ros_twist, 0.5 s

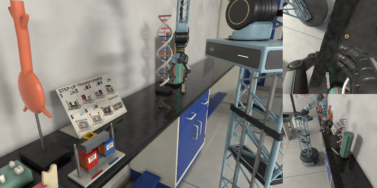R 131 -536 230, 0 0 -100, 89 -46 0, 51, tips 0 -39 176, 30 37 178, 0 36 178, -30 37 178. Base. Camera 631 738 594, -17 -93 -34, -98 18 -2

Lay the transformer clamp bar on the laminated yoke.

twist: {linear: {x: -0.173, y: -0.216, z: 0.012}, angular: {x: 0.00, y: -0.01, z: 0.08}}
gripper: {position: 0.052}
thumb: {thumb_x: 0.000, thumb_y: 0.000, thumb_z: 0.000}
index: {index_x: 0.000, index_y: 0.000, index_z: 0.000}
middle: {middle_x: 0.000, middle_y: 0.000, middle_z: 0.000}
ring: {ring_x: 0.000, ring_y: 0.000, ring_z: 0.000}
cmd_vel: {linear: {x: 0.000, y: 0.000}, angular: {z: 0.000}}
